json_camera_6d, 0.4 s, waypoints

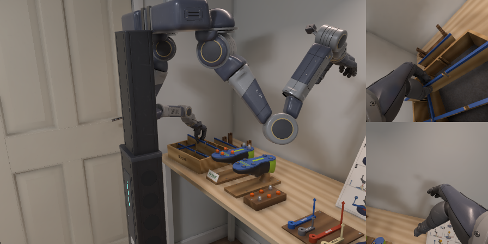R 525 -164 1107, 0 63 78, 89 -35 28, 96, tips 15 -12 123, 21 106 124, 4 106 125, -13 107 122, -28 104 102. L 92 106 1754, -5 89 46, -79 25 -56, 0, tips 16 -38 124, 25 -52 125, 7 -53 125, -10 -43 56, -22 -41 51. Base. Camera 664, -4 -96 -26
{"right": {"position": [0.525, -0.164, 1.107], "rotation": [-0.448, -0.694, 0.564, 0.894, -0.350, 0.279], "gripper": 0.096, "thumb": [0.015, -0.012, 0.123], "index": [0.021, 0.106, 0.124], "middle": [0.004, 0.106, 0.125], "ring": [-0.013, 0.107, 0.122], "little": [-0.028, 0.104, 0.102]}, "left": {"position": [0.092, 0.106, 1.754], "rotation": [0.615, 0.389, -0.686, -0.787, 0.249, -0.564], "gripper": 0.000, "thumb": [0.016, -0.038, 0.124], "index": [0.025, -0.052, 0.125], "middle": [0.007, -0.053, 0.125], "ring": [-0.010, -0.043, 0.056], "little": [-0.022, -0.041, 0.051]}, "base": [0.000, 0.000, 0.000]}

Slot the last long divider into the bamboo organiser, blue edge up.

{"right": {"position": [0.525, -0.164, 1.108], "rotation": [-0.448, -0.693, 0.565, 0.894, -0.351, 0.279], "gripper": 0.096, "thumb": [0.015, -0.012, 0.123], "index": [0.021, 0.106, 0.124], "middle": [0.004, 0.106, 0.125], "ring": [-0.013, 0.107, 0.122], "little": [-0.028, 0.104, 0.102]}, "left": {"position": [0.091, 0.120, 1.758], "rotation": [0.615, 0.389, -0.687, -0.787, 0.245, -0.566], "gripper": 0.000, "thumb": [0.019, -0.060, 0.115], "index": [0.020, -0.039, 0.120], "middle": [0.006, -0.045, 0.119], "ring": [-0.011, -0.043, 0.056], "little": [-0.022, -0.041, 0.051]}, "base": [0.000, 0.000, 0.000]}
